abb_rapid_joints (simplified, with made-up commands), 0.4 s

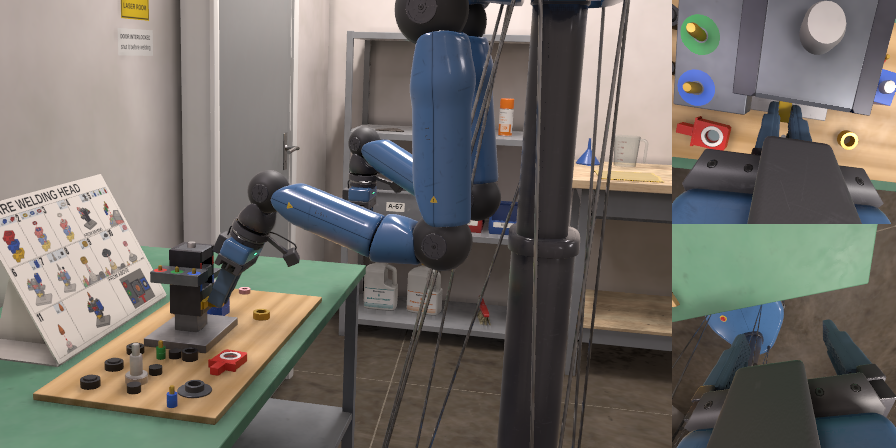R joints 27 -17 129 0 -112 -27, 292 -325 970, 0 0 -100, 0 -100 0, 94. L joints -9 -12 118 -4 -81 9, 449 173 952, 42 0 -91, 0 -100 0, 15. Torso joints 801. Base. Camera -88 1485 1395, 23 -95 -21, -97 -24 3
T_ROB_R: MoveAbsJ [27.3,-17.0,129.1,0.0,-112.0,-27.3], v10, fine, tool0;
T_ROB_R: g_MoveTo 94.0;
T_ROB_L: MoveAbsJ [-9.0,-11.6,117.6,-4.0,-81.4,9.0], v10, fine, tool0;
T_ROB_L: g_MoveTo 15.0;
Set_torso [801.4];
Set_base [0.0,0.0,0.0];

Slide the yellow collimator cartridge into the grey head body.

T_ROB_R: MoveAbsJ [27.2,-16.9,129.1,0.0,-112.0,-27.2], v10, fine, tool0;
T_ROB_L: MoveAbsJ [-8.9,-11.2,117.2,-4.0,-81.3,8.9], v10, fine, tool0;
T_ROB_L: g_MoveTo 30.0;
Set_base [-0.2,0.0,0.0];
